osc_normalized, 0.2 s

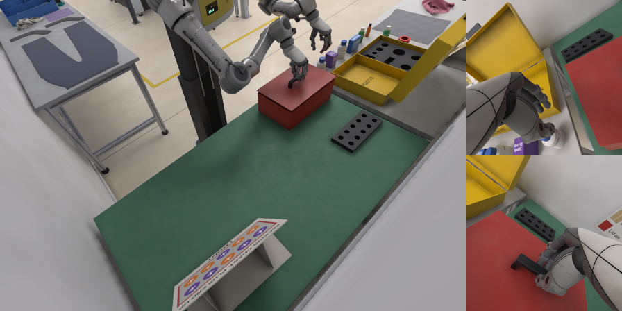R 490 95 996, 2 -3 -100, 97 -24 3, 13, tips 16 35 134, 26 64 135, 7 64 135, -11 47 60. L 483 335 1011, 0 0 -100, -100 -2 0, 28, tips 15 -29 134, 25 -73 136, 7 -73 135, -11 -43 72. Base. Camera 910 -857 1727, -43 43 -79, 80 59 -11

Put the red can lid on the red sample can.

[0.003, 0.003, -0.014, -0.008, 0.000, 0.007, 1.00, 0.000, 0.000, 0.000, 0.000, 0.000, 0.000, 0.000, 0.000, 0.000, 0.000, 0.000, 0.000, 0.000, 0.000, 0.000, 0.000, 0.000, 0.000, 0.46, 0.000, 0.000, 0.000, 0.000, 0.000, 0.000, 0.000, 0.000, 0.000, 0.000, 0.000, 0.000, 0.000, 0.000, 0.000]
